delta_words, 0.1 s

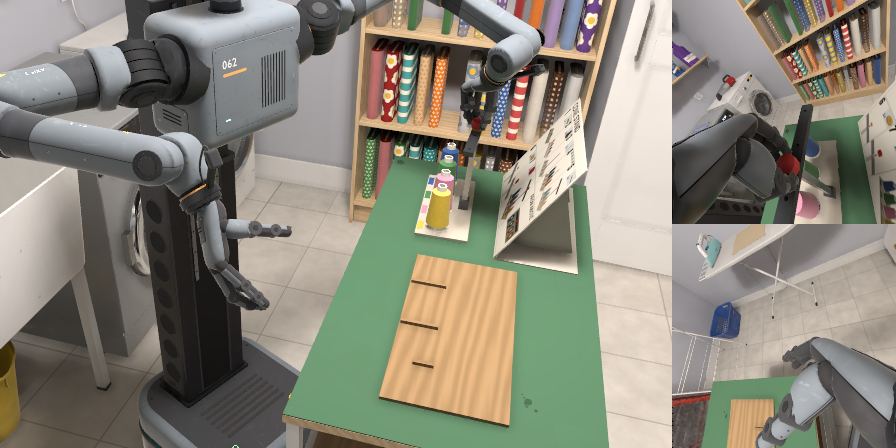R -73 624 839, 89 45 7, -27 64 -72, 96, tips 17 -13 122, 29 106 123, 6 107 125, -18 107 121. L 373 660 1506, 3 100 -1, 36 -2 -93, 23, tips 17 -26 123, 25 -66 125, 6 -65 124, -13 -42 57. Base. Camera 916, 2 54 84, 100 -4 0

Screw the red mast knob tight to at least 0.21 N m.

R right 0i500500500m500500500r500500500 L left 1 tipaway 1 cw 25 close 15t502483495i499510497m500506498r500501501 B500500500
